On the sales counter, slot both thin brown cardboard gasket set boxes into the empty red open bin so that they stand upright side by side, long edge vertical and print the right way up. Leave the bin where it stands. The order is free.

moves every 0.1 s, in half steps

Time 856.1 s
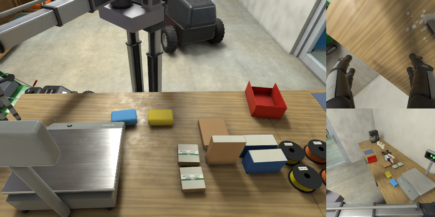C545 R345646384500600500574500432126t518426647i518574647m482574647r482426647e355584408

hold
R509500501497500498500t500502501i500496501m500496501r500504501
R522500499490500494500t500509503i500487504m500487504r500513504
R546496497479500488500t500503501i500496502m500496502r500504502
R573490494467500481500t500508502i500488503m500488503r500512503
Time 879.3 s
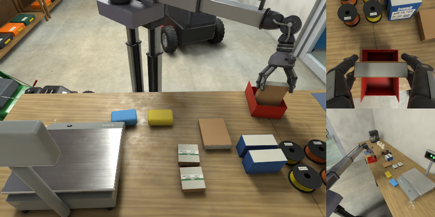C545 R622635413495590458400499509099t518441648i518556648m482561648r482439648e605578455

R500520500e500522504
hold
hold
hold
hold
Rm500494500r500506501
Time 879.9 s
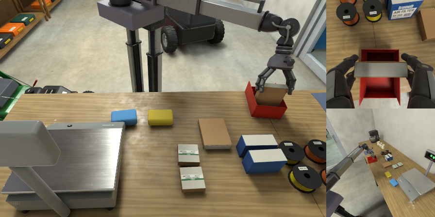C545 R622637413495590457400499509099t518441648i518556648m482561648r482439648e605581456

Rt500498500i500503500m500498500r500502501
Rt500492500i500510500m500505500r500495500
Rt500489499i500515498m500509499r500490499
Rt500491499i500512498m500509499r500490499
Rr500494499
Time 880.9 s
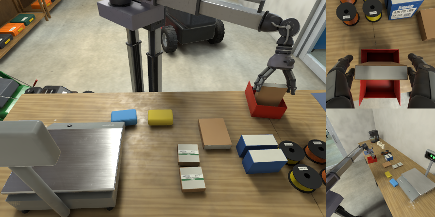C545 R622637413495590457400499509126t518428647i518571647m482571647r482429647e605581456

hold
hold
hold
hold
hold
R499496490496500500500
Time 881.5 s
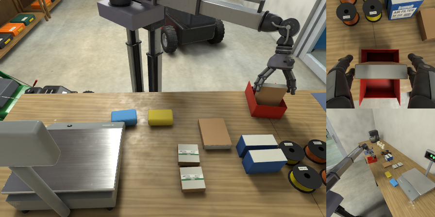C545 R622637413495590457400499509126t518428647i518571647m482571647r482429647e605581456

R496490479488500500500
R489478459478500501500
R479468441470500503500
R456464425468498502500
R428464421471494502500
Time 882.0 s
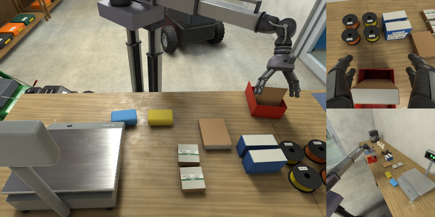C545 R615629398494578438400499508126t518428647i518571646m482571647r482429647e601581453

R398476429481492501500
R379488438490492501500t500503500i500497500m500497500r500503500
R369496447496492500500i500496501m500496501r500504501
R370500452498492499500t500506502i500490503m500490503r500509503
R371500455500494500500t500501500i500499500m500499500r500499500
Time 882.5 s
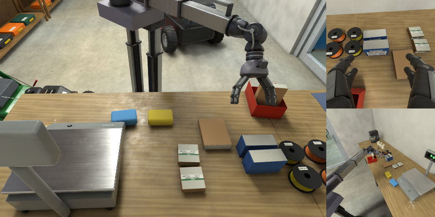C545 R583627383499574433400500500116t518433648i518565648m482565648r482434648e570582444

R370500452501494498500t500502501i500496501m500496501r500504501
R382500456501494498500t500499499i500503498m500503498r500497498
R397500463500496500500t500501500i500499500m500499500r500501500
R429500475502498501500t500505500i500493501m500493501r500507501
R458500485500498500500t500500499i500502499m500502499r500499499
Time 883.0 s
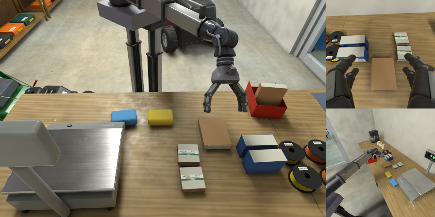C545 R557627373503575433400500496110t518436648i518562648m482562648r482437648e543581435

R481500493t500498499
hold
hold
Ri500501500
R500500500
R500508500e501508498
